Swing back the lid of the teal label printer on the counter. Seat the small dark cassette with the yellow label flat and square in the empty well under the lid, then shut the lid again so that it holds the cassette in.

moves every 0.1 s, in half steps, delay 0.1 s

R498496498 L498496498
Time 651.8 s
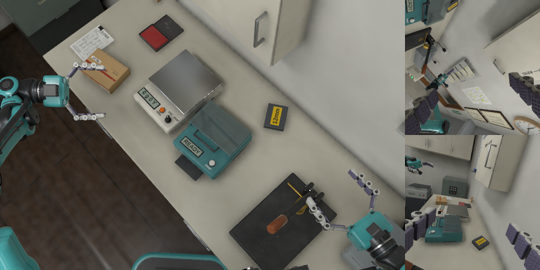C567 R560734310447507584585501553116e528659241 L417732377600507499504459591116e376671296

hold
Re494504499 Le502506498
Re485508499 Le503512493
R497494496e477514496 L497496496e504518489
Re470520493 Le505522485
Re466524492 Le505526483
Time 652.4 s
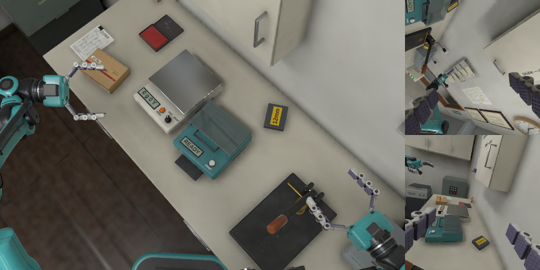C567 R560734310447507584585501553116e526660240 L417732377600507499504459591116e376672294

Re464528493 Le506530480
Re464532493 Le506532480
Re464534493 Le506534480
R498496498e466534494 Le505534483
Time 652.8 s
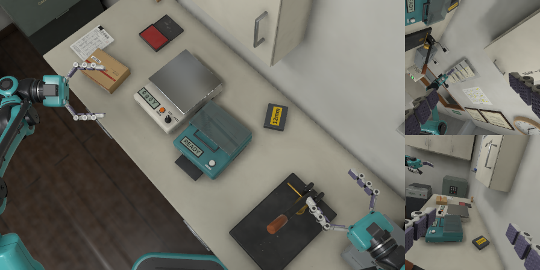C567 R560734310447507584584501553116e520665239 L417732377600508499504459591116e377677291

R498498498e471532495 Le505532485
Re477528496 L498498498e504528489
Re483522497 Le503522493
hold
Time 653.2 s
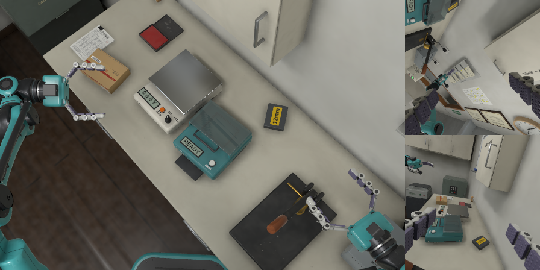C567 R560734310447507584584501553116e514670238 L417732377600508499504459591116e378682288

hold
hold
hold
R492498514504512499500 L517516491503494507492
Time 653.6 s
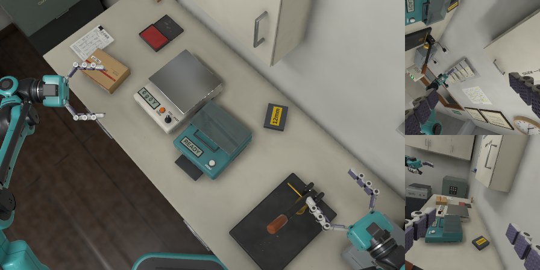C567 R560734310447507584585501553116e513671237 L417732377600507499504459591116e378683287

R482496534506524501500 L536536485505488515477
R469494563511540502500 L564564474509480527500
R459492583513552506500 L583584468513476538479
R452492599516556509500 L597598463521476547500
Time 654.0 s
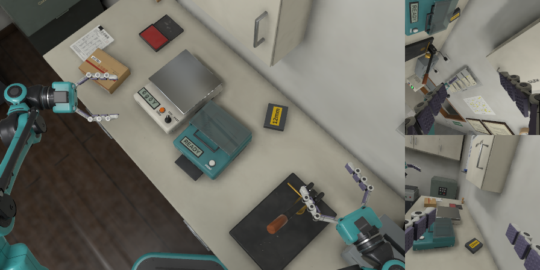C567 R557734317459504591591500541116e509670237 L424739375598516506501456590090e381680283

R447490606517556513500 L602604460526480550479
R445490608516552517500 L604608458532486553500
R443492609512548520500 L602608458536490552482
R443492609509542525500 L600604459540496551500
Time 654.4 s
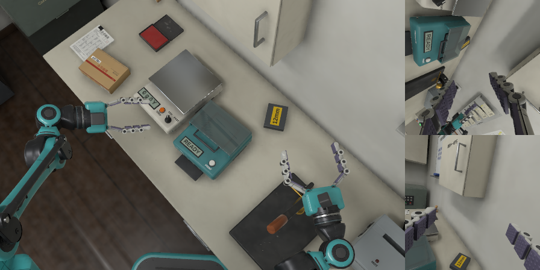C567 R548733335488493599599505512116e498667239 L441757369589540521506444583058e389674273

R443494607507538527500 L593594462542500547493
R443498609503536528500 L575574467538504538500
R443508609498536531500 L555552477530504527500
R448520610492536532500 L530528486517502517500
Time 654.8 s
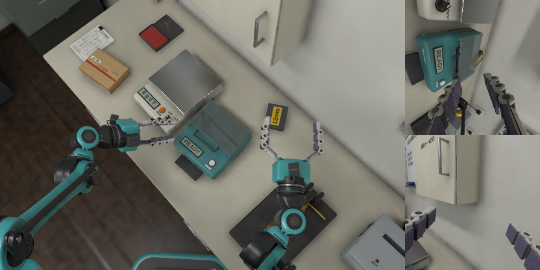C567 R540733354512489599598520491116e492667242 L456772363577555532521430568043e396672269

R451534607488538533500 L513512491
R458552602484540534500
R465570594480544532500
R475588584475550531500
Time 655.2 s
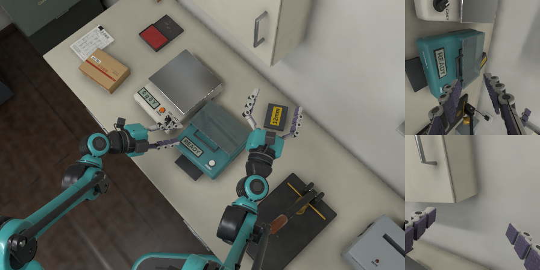C567 R533739372534500594588536468116e489667248 L459775362574557535525428564043e398672268

R479602573471554530500
R490610557467558529500
R498614543464562527500
R504612534462564526500
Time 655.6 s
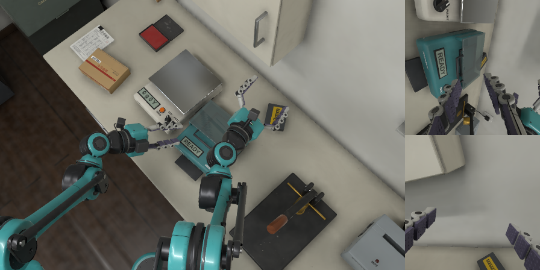C567 R531756384559521578566542438116e486672264 L459775362574557535526428565043e398672268

R507610527462564524500
R509604525461566522500
R508600521461566520500
R508594521461566518500
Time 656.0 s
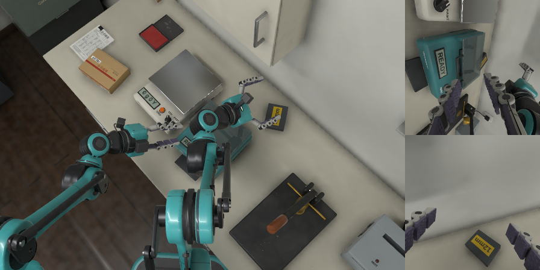C567 R533775390578543545533533411116e482681281 L459775362574557535526428564043e398671268

R506590519461566518500
R505582517462562515500
R505574513466556515500
R504560509472546512500
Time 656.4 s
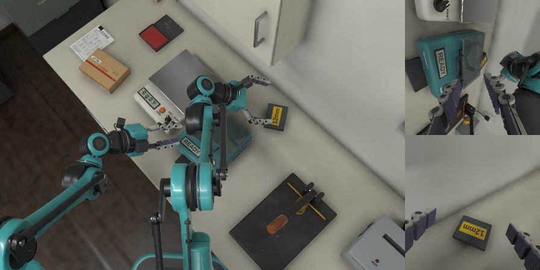C567 R534790393582556504495513401116e481699300 L459775362574557535526428565043e398671268

R503544506479536508500
R502526502487522505500
R502510500
R500500498498504500500
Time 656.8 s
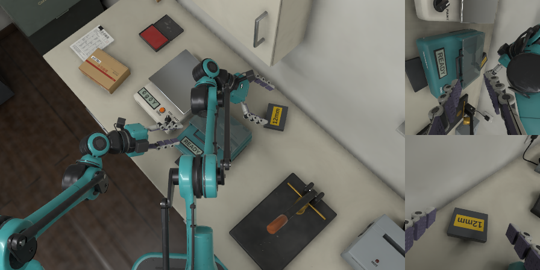C567 R534797395578559482476501403116e483717310 L459775362574557535526428565043e398671268

hold
hold
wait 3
R500494498
R499492496 L499494496
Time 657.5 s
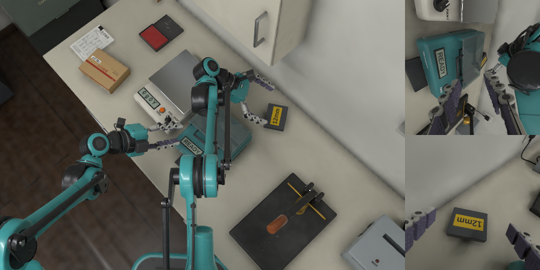C567 R534798395578559480475500403116e483718311 L459775362574557534526428564043e398671268

hold
hold
R500496498
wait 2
R513524495
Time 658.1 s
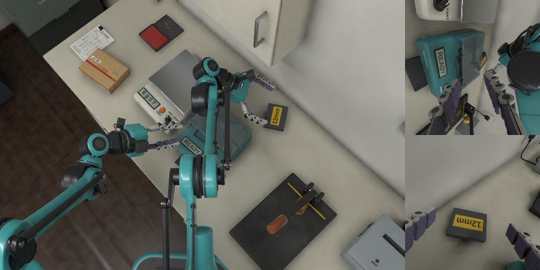C567 R534797395578559480475500403116e483718311 L459775362574557534526428564043e398671267

R525550493
R533566492
R531566492 L500498500
R525556491
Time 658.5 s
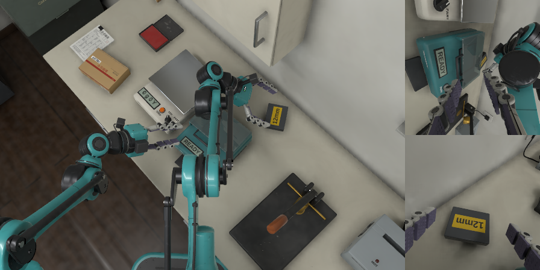C567 R538804394578559480475500403116e484721312 L459775362574557534526428564043e398671267

R519546492
R513530493
hold
hold
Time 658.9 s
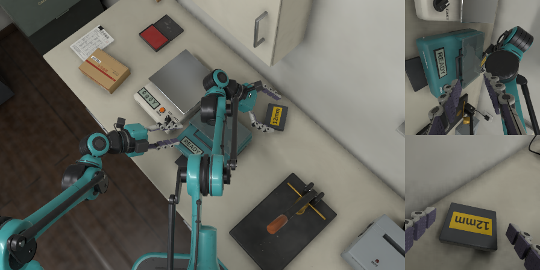C567 R541813393578559480475500403116e486726314 L459775362574557534526428564043e398671267

R500498498500500502466
hold
hold
hold
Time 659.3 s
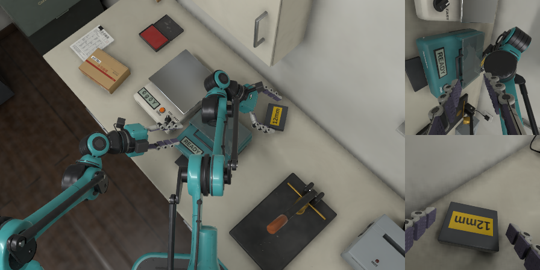C567 R542814393578559480475500403116e487727314 L459775362574557534526428564043e398671267

hold
hold
hold
R498496498500500500492
hold
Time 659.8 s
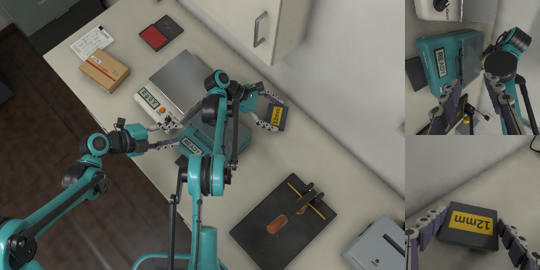C567 R542813393578560480475500403089e487727314 L459775362574557534526428564043e398671267

hold
R500496498
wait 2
R499470496 L513510493507502505493
R497442493500498500500 L528526487516504511483
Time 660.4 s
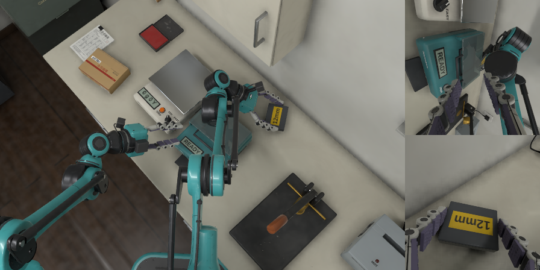C567 R542813393578560480475500403089e487727314 L459775362574557535526428564043e398671267

R490408480500488502500 L547544481528508519500
R480388459500474502500 L555554477535510522479
R470390428501460504500 L551550478532510520500
R462404399499450504500 L539538480525508516500
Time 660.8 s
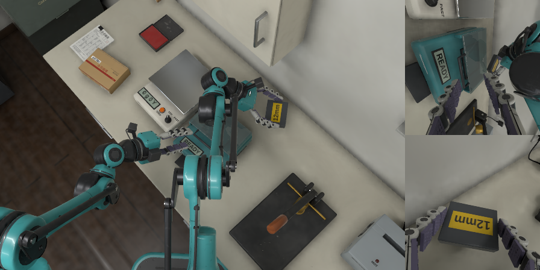C567 R540799389578561487483500401089e486714309 L466783360570559540535422552043e402673270

R460430377499444504500 L522520488
R460454363500442502500 L511508494507502505500
R462472355500442500500 L504500497
R464484352500444498500
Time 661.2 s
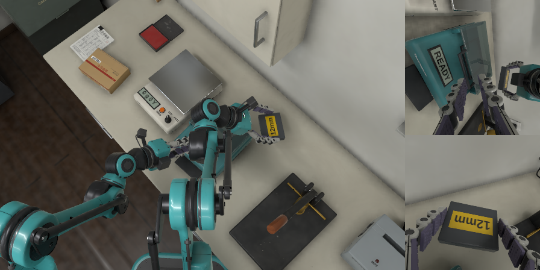C567 R533788370577562512516500401089e483687288 L471787358568559544541420543022e406675273

R467488358501448496500
R469492369501454496500
R474492395501464496500
R481494424502474498500
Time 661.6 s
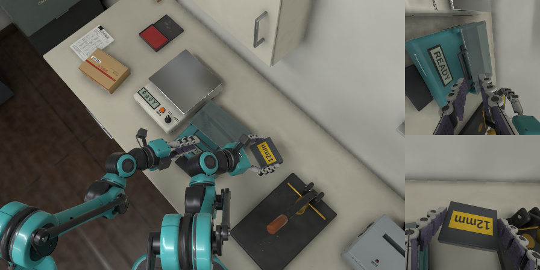C567 R528787347572560536544500410089e482674269 L471787358568559544541420543022e406675273

R489496455
R496496478500494500500
hold
hold
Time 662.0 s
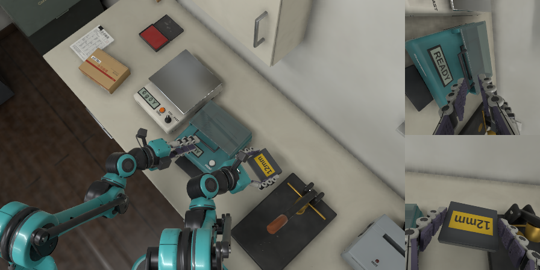C567 R526787340569559542552500415089e482671262 L471787358568559544541420543022e406675273

hold
L509520504
L521544512
L530556519
L532552520
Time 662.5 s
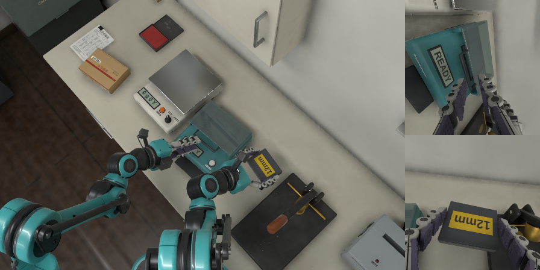C567 R526787340569560542552500415089e482671261 L472790359568559544541420543022e408677277

L530540517
L525528514500500502500
L516516509
L509506504
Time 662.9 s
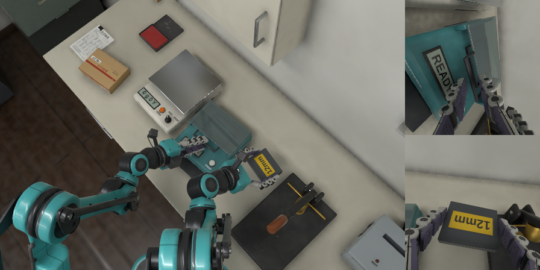C567 R526787340569560542552500415089e482671261 L477798362568559544541420543022e413683285

hold
hold
hold
L500496498500500500485
hold
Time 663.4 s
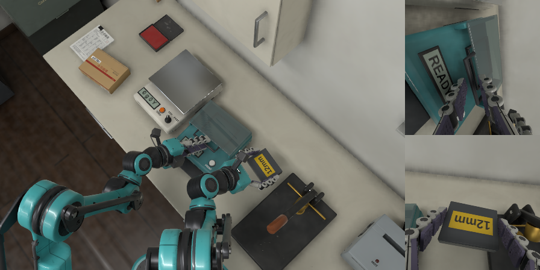C567 R526787340569560542552500415089e482671261 L478799363568559544542420543022e414684286

hold
hold
hold
L498498498500500500497
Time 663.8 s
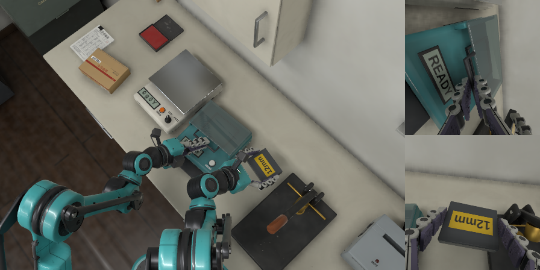C567 R526787340569560542552500415089e482671261 L478799363568559544542420544007e414684285

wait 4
L496496499
hold
hold
L496484499
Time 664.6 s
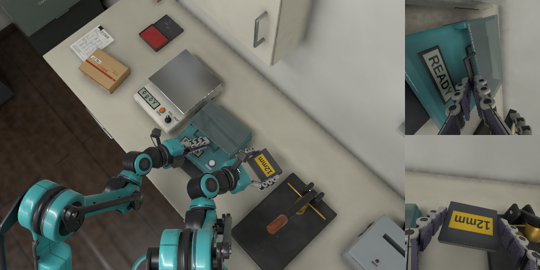C567 R527787340569560542552500415089e482671261 L478799363568559544541420543007e414684286

L496470499498500500500
L498450500498502502500
L501434504496500503500
L509416513496500503500
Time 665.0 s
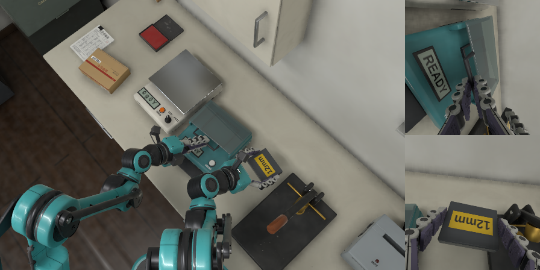C567 R527787340569560542552500415089e482671261 L479794363567560543542421544007e413682283

L518402521496500503500
L531396535495500505500
L541398545491500508500
L552408557488500512500
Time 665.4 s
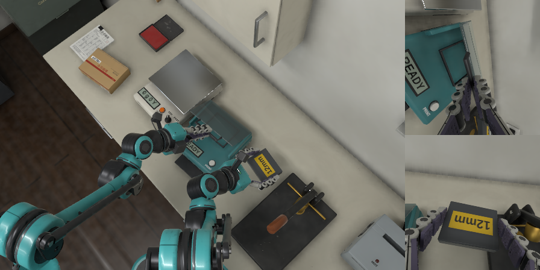C567 R526787340569559542552500415089e482671261 L482779367565564540545424547007e409675272

L561418566487500515500
L567434573485500515500
L570448576485500515500
L569466572486500513500
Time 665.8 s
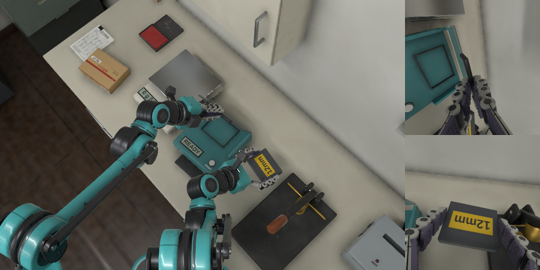C567 R526787340569560542552500415089e482671261 L493767378559574534552434554007e411675272

L564480567488500512500
L556492559490500510500
L546498550491500508500
L536502538493500505500
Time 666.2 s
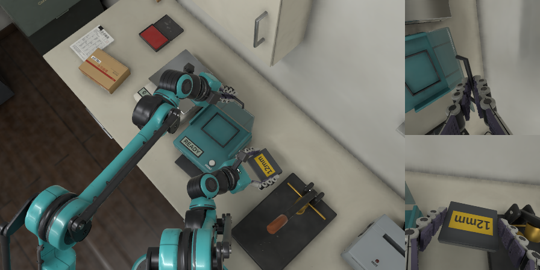C567 R526787340569560542552500415089e482671261 L503765390552581527557443559007e419683282

L525502526495500505500
L513500514
hold
L500496500504500497500
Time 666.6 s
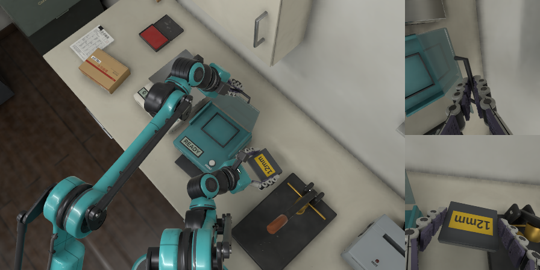C567 R527787340569560542552500415089e482671261 L508766394549583524559447562007e423690288

hold
hold
hold
R477490517500494500500
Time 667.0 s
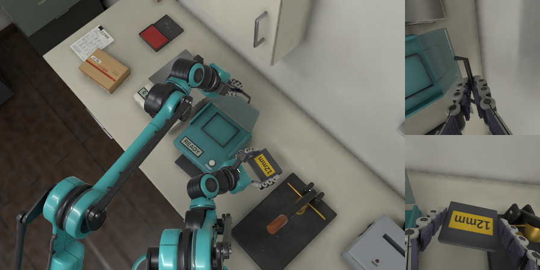C567 R526787340569560542552500415089e482671261 L508766394550583525558446561007e423690288

R455484539500488500500
R423480568500482500500
R401482588502478500500
R385492603502474500500
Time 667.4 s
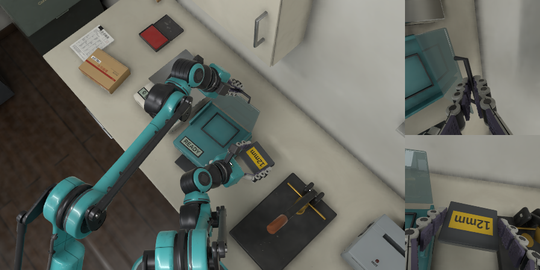C567 R519785347566560546557500418089e480671261 L508766394550583525558446561007e423690288

R380508608502474500500
R382524606500476500500
R390536598500478500500
R411538580500484500500
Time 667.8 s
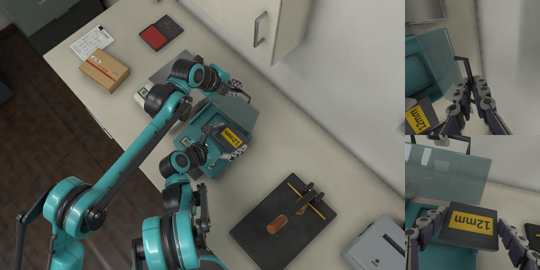C567 R500787365559559554568500426089e474674268 L508766394550583526558446561007e423689288

R436532557500488500500
R463518531
hold
hold
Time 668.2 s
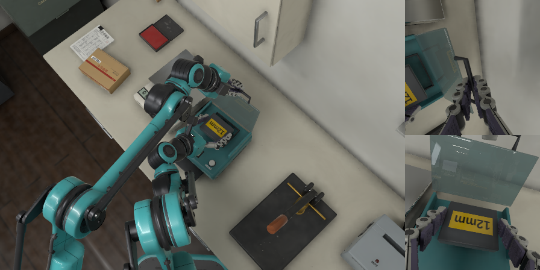C567 R490792374556559558572499431089e469680278 L508766394550583526558446561007e423689288

hold
L500494498500502500500
hold
hold
hold
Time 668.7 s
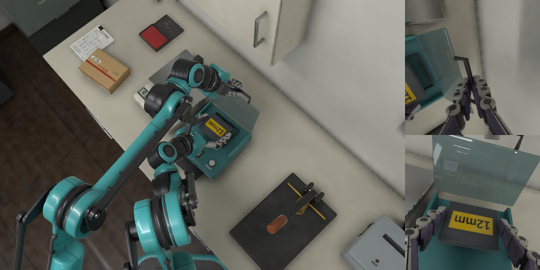C567 R490792375556559558573500431089e469680278 L508766394550583525558446561007e423690288

R508512509502500500500
R517528517
R518534519
R513532514
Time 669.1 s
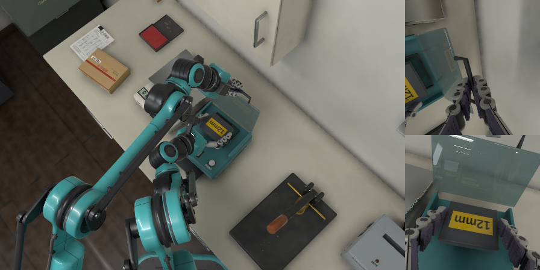C567 R491794376556559559573500431089e469682281 L508766394550583525558446561007e423690288

R505526505
R502522500
R500514498
hold
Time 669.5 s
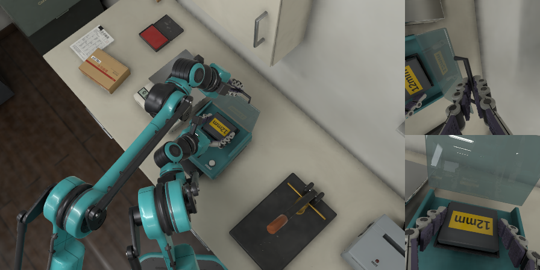C567 R493800378556559559573500431089e469686286 L508766394550583525558446561007e423690288

hold
hold
R498498498500500500517
hold
hold
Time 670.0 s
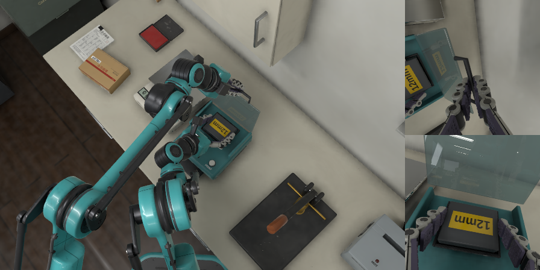C567 R493801378556559559573500431089e469687286 L508766394550583525558446561007e423690288

hold
hold
hold
R495482493
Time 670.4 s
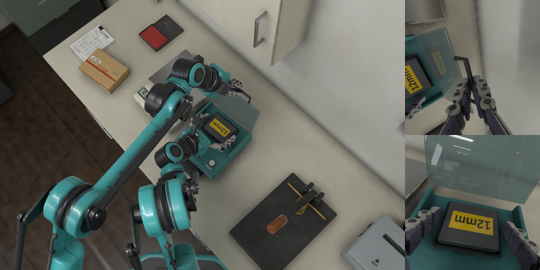C567 R493801378556559559573500431106e469687287 L508766394550583525558446561007e424690288

R491458485
R501432465502502500500
R525414438502504500503
R553410413502508500504
